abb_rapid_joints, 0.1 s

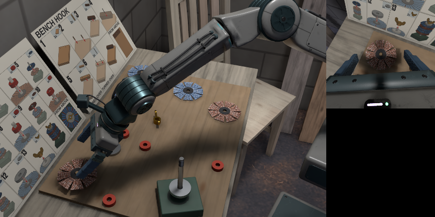R joints -32 59 28 64 -50 28 -147, 624 565 100, 46 42 -78, 69 -72 2, 109. Torso joints 529. Base. Camera 118 955 767, 43 -63 -65, -82 -57 1
MoveAbsJ [-31.7,58.5,28.3,63.7,-49.9,28.4,-147.0], vmax, fine, tool0;
g_MoveTo 109.5;
Set_torso [528.5];
Set_base [0.0,0.0,0.0];

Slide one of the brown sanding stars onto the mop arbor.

MoveAbsJ [-31.9,59.1,28.0,63.2,-50.3,27.9,-146.8], vmax, fine, tool0;
